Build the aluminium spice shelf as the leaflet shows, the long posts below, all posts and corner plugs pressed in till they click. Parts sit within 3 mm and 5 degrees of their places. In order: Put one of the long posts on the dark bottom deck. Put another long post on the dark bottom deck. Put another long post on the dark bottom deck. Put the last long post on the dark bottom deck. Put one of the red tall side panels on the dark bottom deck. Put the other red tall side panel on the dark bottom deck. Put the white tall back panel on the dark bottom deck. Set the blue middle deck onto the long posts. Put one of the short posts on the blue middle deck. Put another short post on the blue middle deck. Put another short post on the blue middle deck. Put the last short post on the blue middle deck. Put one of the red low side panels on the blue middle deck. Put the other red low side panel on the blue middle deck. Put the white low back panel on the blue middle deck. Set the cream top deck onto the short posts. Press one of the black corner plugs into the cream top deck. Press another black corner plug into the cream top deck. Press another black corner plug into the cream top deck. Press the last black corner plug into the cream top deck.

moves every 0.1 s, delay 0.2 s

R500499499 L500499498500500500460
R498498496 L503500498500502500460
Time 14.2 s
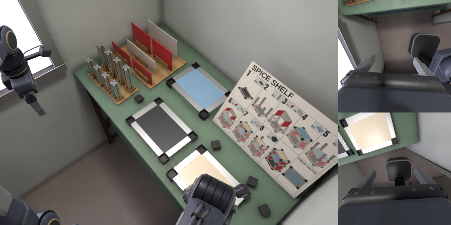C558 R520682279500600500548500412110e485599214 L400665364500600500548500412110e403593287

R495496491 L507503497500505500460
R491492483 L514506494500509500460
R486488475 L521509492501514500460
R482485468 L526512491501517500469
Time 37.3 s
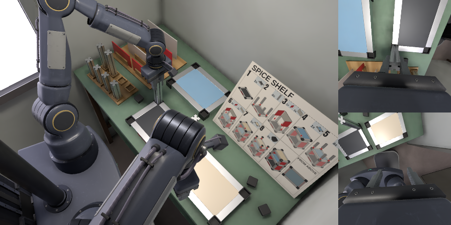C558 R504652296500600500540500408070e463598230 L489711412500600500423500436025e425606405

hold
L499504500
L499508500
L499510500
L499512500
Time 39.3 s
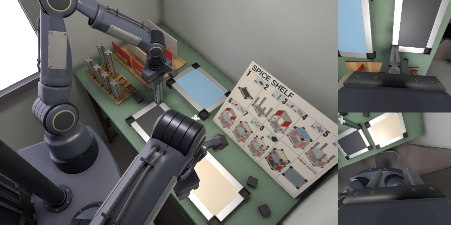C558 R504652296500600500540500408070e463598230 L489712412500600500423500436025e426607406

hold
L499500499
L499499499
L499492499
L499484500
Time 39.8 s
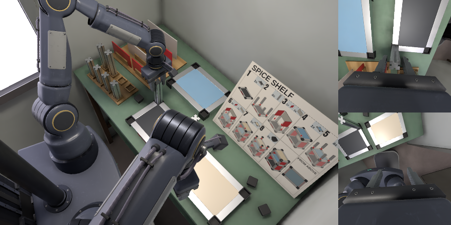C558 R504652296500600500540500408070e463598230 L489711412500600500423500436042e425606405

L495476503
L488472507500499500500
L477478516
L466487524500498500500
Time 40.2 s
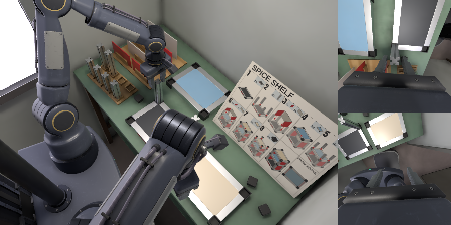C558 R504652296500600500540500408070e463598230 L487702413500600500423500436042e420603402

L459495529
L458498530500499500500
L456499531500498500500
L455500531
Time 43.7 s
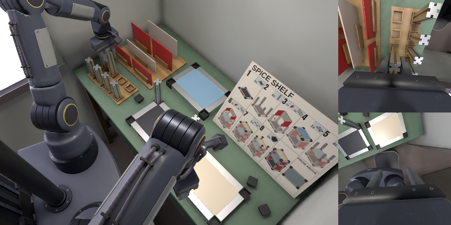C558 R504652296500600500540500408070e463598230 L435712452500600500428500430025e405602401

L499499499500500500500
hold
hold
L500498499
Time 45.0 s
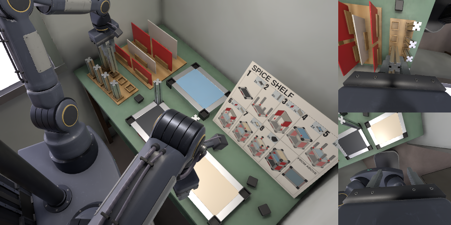C558 R504652296500600500540500408070e463598230 L441694442500600501428500431025e400595386

L523474459499501500500
L524484456
L525494455500501500500
L526503454500501500500
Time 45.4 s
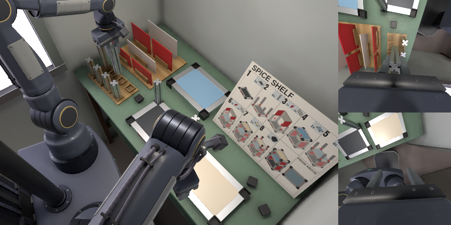C558 R504652296500600500540500408070e463598230 L450682426500600500427500431025e396593377

L526509455
L526513455499501499500
L526514454
L526514454500501500500
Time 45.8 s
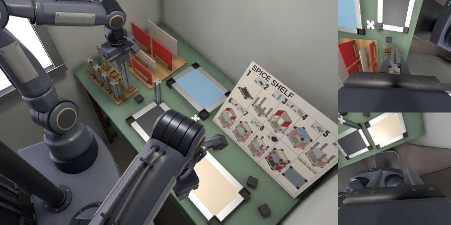C558 R504652296500600500540500408070e463598230 L461684407499600501427500432025e396594378

L526514454500502500500
L525514455e525507528
L525514455
L525514455
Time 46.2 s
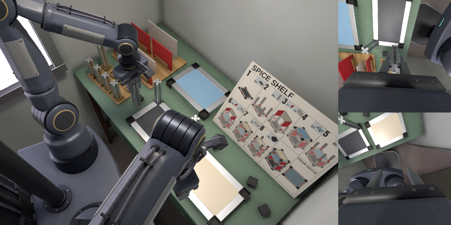C558 R504652296500600500540500408070e463598230 L472690387499600501425500434025e404596388

L526513455499501499500
L526513454
L525514454499501500500
L525514456
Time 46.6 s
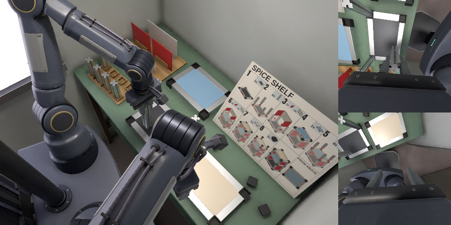C558 R504652296500600500540500408070e463598230 L483696368500600501424500435025e424601398

L524514458500501499500
L518513467500501499500
L511512477
L506509489
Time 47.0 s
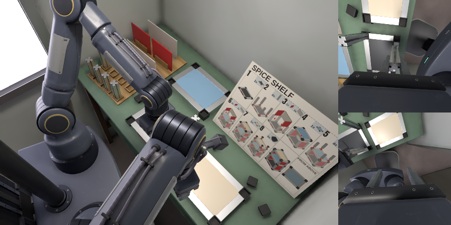C558 R504652296500600500540500408070e463598230 L493703350500600501423500436025e445607396

L501506497
hold
L499500500
hold
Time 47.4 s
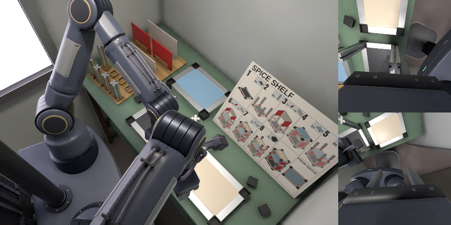C558 R504652296500600500540500408070e463598230 L496707345500600500423500436025e449609394

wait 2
L499502500
L499506501
L499509501
L499509500
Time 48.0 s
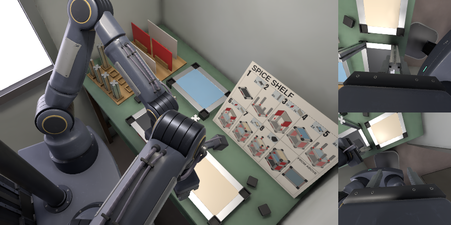C558 R504652296500600500540500408070e463598230 L496707345500600500423500436025e450609394

L499509499e507506502
L499508500
hold
hold
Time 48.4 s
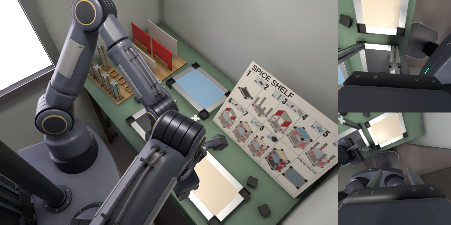C558 R504652296500600500540500408070e463598230 L496712345500600500423500436025e452611395

L499505500
L499508500
L499511500
L500512501
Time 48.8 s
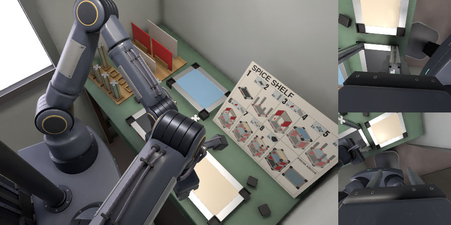C558 R504652296500600500540500408070e463598230 L496712345500600500423500436025e453611395

hold
hold
L500508501
L499505501
L499504500
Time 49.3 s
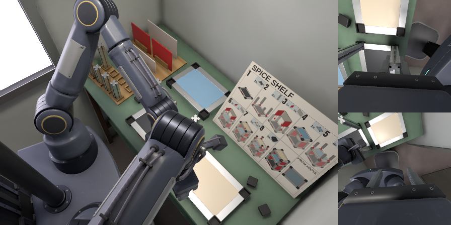C558 R504652296500600500540500408070e463598230 L496712345500600500423500436025e453611395

L500504500
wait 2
L500500500
L500498500
L500497500
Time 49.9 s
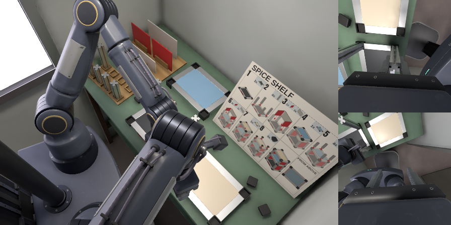C558 R504652296500600500540500408070e463598230 L496712345500600500423500436025e452611395

hold
hold
L500498500500500500517
hold
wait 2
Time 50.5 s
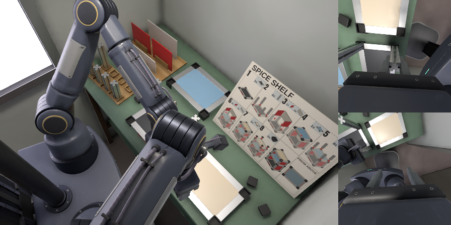C558 R504652296500600500540500408070e463598230 L496712345500600500423500436033e452611395

hold
hold
L498495500
L499488500
L498479502500499500500
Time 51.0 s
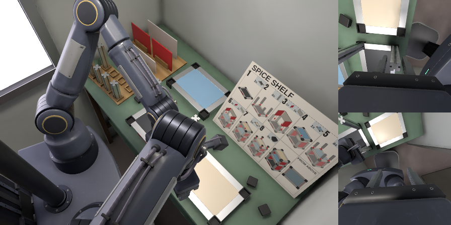C558 R504652296500600500540500408070e463598230 L496711345500600500423500436042e452610395

L495471507500497500500
L488471517500494500500
L481478529500489500500
L475488538500485500500
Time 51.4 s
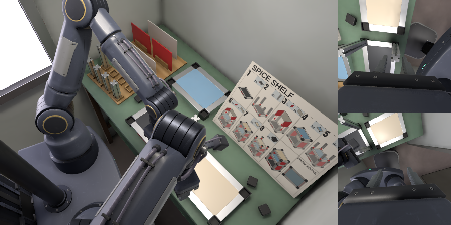C558 R504652296500600500540500408070e463598230 L494700349500600500427500432042e442606396

L472495544500482500500
L470499546500481500500
L470499546500481500500
L471499546501481500500
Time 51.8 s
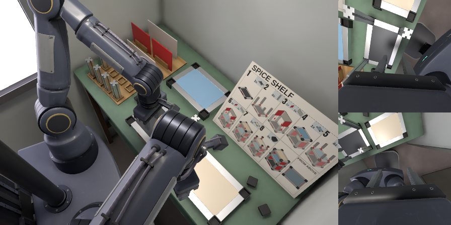C558 R504652296500600500540500408070e463598230 L483697367500600500445500416042e421600396

L471499546501481500500
L471499546500481500500
L470499547500481501500
L470500546501482501500
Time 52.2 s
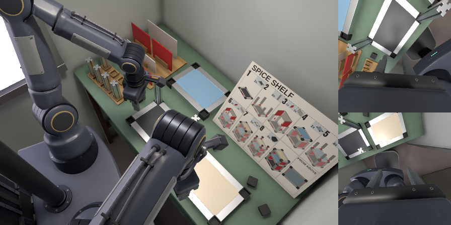C558 R504652296500600500540500408070e463598230 L471697387501600500471500404042e405596388

L470499546501482500500
L471499545500482500500
L471499546500481500500
L471499547501481501500
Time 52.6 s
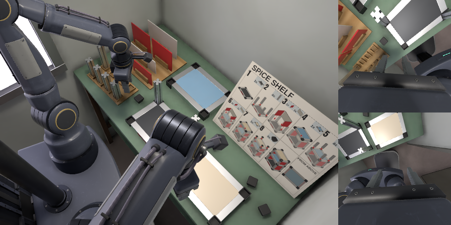C558 R504652296500600500540500408070e463598230 L459697406500600500498500400042e398594382

L470499547501481501500
L471500546501481500500
L471500546501481500500
L471499545500482500500
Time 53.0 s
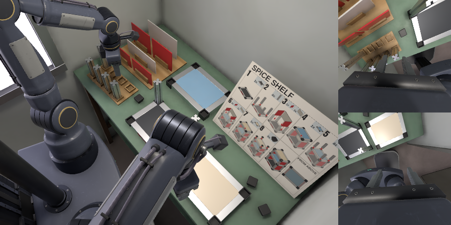C558 R504652296500600500540500408070e463598230 L447697427500600500526500403042e399595382

L471499546500482500500
L472500545501482500500
L472501544501482501500
L473502542500483501500
